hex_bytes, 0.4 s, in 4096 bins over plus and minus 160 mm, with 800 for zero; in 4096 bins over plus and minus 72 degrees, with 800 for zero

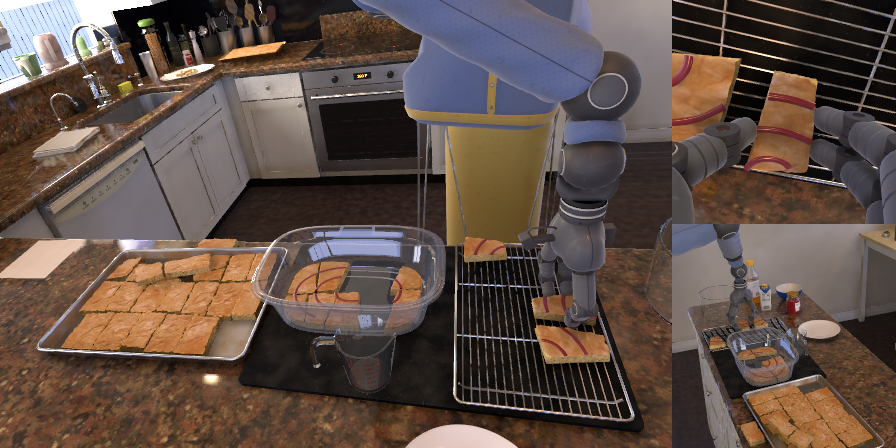R 303 569 531, 1 100 0, 8 0 100, 45, tips 0 -34 177, 15 33 178, -15 33 178. Base. Camera 615, -9 55 83, 99 15 0

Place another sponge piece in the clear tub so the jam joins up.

83D8105FB80D802855BB68008008008007E2806800800800800800800
